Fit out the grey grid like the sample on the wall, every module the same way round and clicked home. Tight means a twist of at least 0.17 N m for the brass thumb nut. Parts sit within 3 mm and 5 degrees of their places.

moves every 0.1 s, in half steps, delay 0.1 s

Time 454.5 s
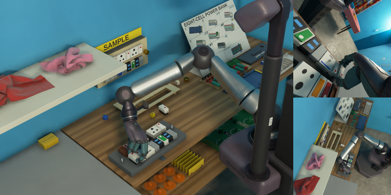C535 R472772542471592472567499426040t514520624i524575625m506575625r490543556l478542551e545704608

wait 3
Rt501510498i500495499m500495499
Rt501500500i500499500m500499500
Rt500498500i500502500m500502500
Rt500496500i500504500m500504500
Rt500494500i500506500m500506500r500499502l500499501
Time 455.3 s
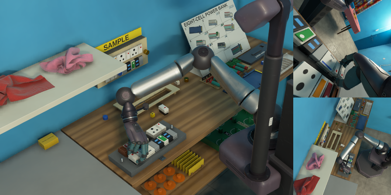C535 R472773542471592472567499426042t514519624i524575625m506576625r490543556l478542551e544704608

Rt501495500i500506500r500498504l500498504
Rt501497500i500504500m500501500r500499503l500499503
Ri500500501r500499506l501499506
R500492500t502497500i500498500l501499504
R500482498r500499505l501499504
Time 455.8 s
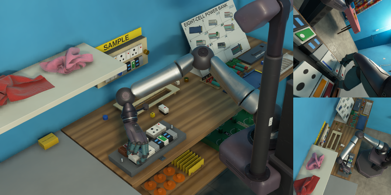C535 R472773542471592472567499426052t514515624i524582625m506581625r490541560l478540555e544704608

R500470496
R502462498l500500501
R502464498504500498500t499511500i500488500m500489500
R502476498510500491500
R500488496515500485500t499511500i500488500m500489500
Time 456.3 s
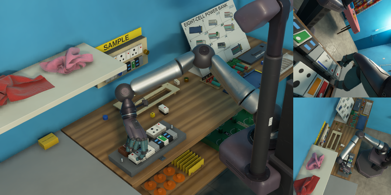C535 R472768542471592473567500426048t516515624i524577625m506578625r490540566l479539560e545702607

R500496496517500481500t500510500i500495500m500494500
R500500496519500479500t500502500i500495500m500496500
R500502496519500479500t500503500m500496500
R500502496519500481500i500499500m500499500
R500502496519500481500t501510498i500496499m500496499r500500499l500500498
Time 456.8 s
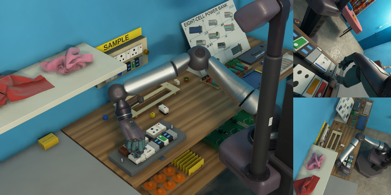C535 R472767542484598485567500426023t515527624i524564625m506566625r490540566l479539560e539700599

R500502496519500481500t500503500i500498500m500499500r499500500l501500500
R500502496519500479500t501511497i499494498m500494498r500500498l500500499
R500504496515500483500t500501500i500499500m500499500r500500501l500500501
R500508498t500496501i500503501m500501501
R502516500
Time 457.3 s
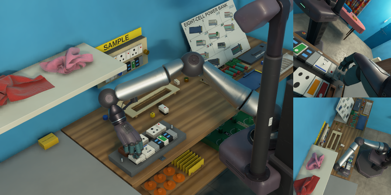C535 R472768541499600499567500426008t516537623i523559624m506561624r490540565l479539559e532701590

R504522500
R502530500
R502534500t499495501i501503501
R502536500i501504501m501502501
R502536502t499494502i501505501
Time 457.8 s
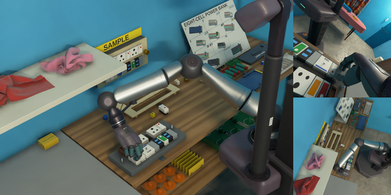C535 R472770541500600500567500426013t515533623i523560625m506562625r490540566l479539560e531702589

hold
R502536502t499493502i501506502m500503502
Ri501506502
Rt499492502i501507502
Rt499492503
Rt499491503i502508503m500504502
R502530502t498487502i502512502m500507502
R502520502t498485502i502513502m500507502
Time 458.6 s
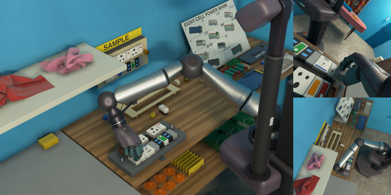C535 R471770541499600501567501426013t516534624i523561625m506562625r490540566l479539560e531702589

R502508502t498484502i502514502m500508502
R502494502t498483502
R508480498t499487502i501512502m500507502
R520466491t501504500i500502501
R545462476500502500500t501497499i499505499m500512499
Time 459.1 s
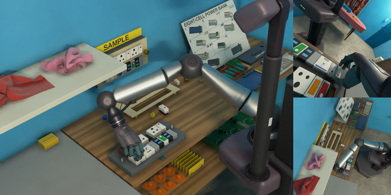C535 R472769541500600500567500426040t514518626i525575627m506570627r490540566l479539560e531702589

R578472456500504500500t501491499i499509499m500513499
R610486454500506500500i499509499m500510499
R629494473500508500500e581438546
R627496515500508500500
R612498564500508500500
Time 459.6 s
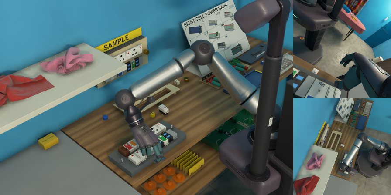C535 R491764535500600501564501423058t515511625i524583626m506583626r490540566l479539560e542690594

R592498603498506500500
R573498626498504500500
R561496635
R552498639500502500500
R546498642
